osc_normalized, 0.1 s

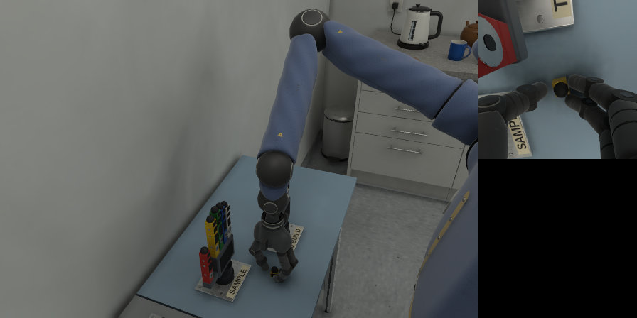R 545 53 24, 1 -1 -100, -100 7 -1, 26, tips 0 -25 176, 15 24 178, -15 22 178. Base. Camera 176 768 941, 45 -70 -55, -85 -52 -4

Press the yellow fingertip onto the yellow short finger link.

[0.003, 0.001, -0.005, 0.000, 0.000, 0.000, 0.77, 0.000, 0.017, 0.000, 0.000, -0.010, 0.000, 0.000, -0.013, 0.000, 0.000, 0.000, 0.000]
